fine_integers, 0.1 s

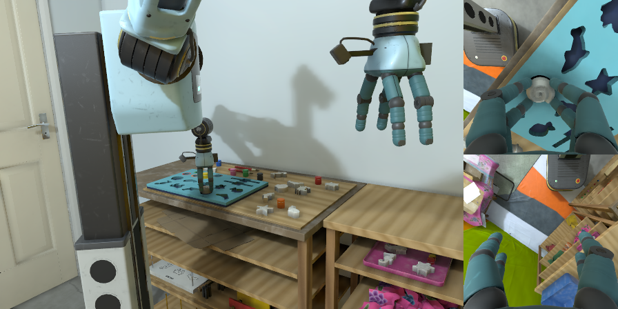R 412 -292 361, 0 0 -100, 0 100 0, 112, tips 19 -66 131, 19 66 131, -19 66 131, -19 -66 131. L 96 448 50, 0 0 -100, -3 100 0, 25, tips 19 20 130, 19 -21 130, -19 -20 130, -19 24 131. Base. Camera 153 -816 452, 3 97 -22, 100 -4 -4
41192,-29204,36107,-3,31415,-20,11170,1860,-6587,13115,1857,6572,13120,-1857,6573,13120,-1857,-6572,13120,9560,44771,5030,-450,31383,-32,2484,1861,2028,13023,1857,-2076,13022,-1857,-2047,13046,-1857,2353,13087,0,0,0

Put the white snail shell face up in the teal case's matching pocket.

41190,-29218,36109,-6,31412,-25,11170,1860,-6583,13117,1857,6567,13123,-1857,6567,13123,-1857,-6567,13123,9532,44689,4357,-467,31385,-42,980,1843,1762,12967,1857,-1243,12746,-1857,-1220,12830,-1857,1224,12774,-13,-17,-1
